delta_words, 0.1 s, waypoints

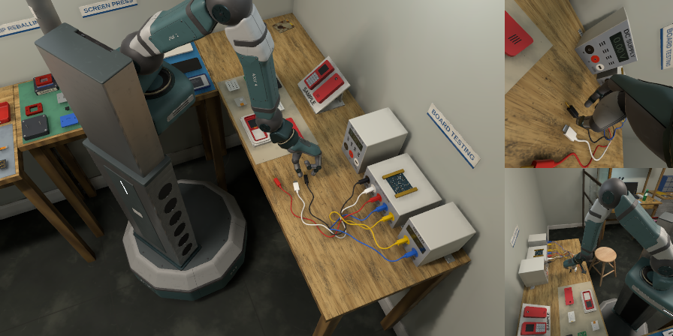R 146 1065 708, 3 93 -36, 100 0 10, 13, tips 15 27 125, 16 66 125, 6 44 74. Base. Camera 1908, -2 83 56, 100 2 0

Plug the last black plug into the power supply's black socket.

R down 22 tipaway 0 close 1t500500500i500500500m500500500 B500500500
